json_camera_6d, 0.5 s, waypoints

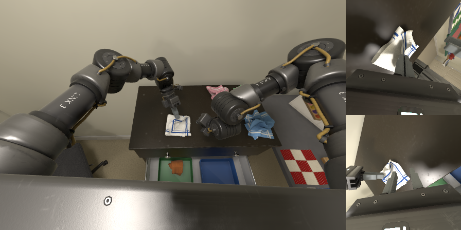R 142 48 648, -16 4 99, 76 64 10, 34. L 23 8 725, 34 87 37, 43 21 -88, 2. Base. Camera 1052, 0 -54 -84
{"right": {"position": [0.142, 0.048, 0.648], "rotation": [0.627, -0.768, 0.129, 0.763, 0.639, 0.097], "gripper": 0.034}, "left": {"position": [0.023, 0.008, 0.725], "rotation": [0.838, -0.456, 0.300, 0.429, 0.210, -0.878], "gripper": 0.002}, "base": [0.000, 0.000, 0.000]}

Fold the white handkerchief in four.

{"right": {"position": [0.142, 0.048, 0.648], "rotation": [0.625, -0.770, 0.128, 0.765, 0.637, 0.097], "gripper": 0.034}, "left": {"position": [0.025, 0.006, 0.717], "rotation": [0.828, -0.467, 0.310, 0.456, 0.241, -0.857], "gripper": 0.000}, "base": [0.000, 0.000, 0.000]}
